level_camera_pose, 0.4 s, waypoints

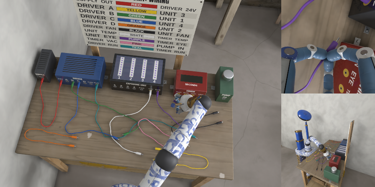R 211 1430 597, -34 87 36, 35 -24 91, 2, tips 0 -11 132, 5 3 129, -8 6 132. Base. Camera 1478, 0 91 42, 100 0 0
R553858399466587536535476591002t500500500i500500500m500500500 B500500500

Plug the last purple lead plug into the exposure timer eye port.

R556856398488590543573478565000t500508496i493496496m510494493
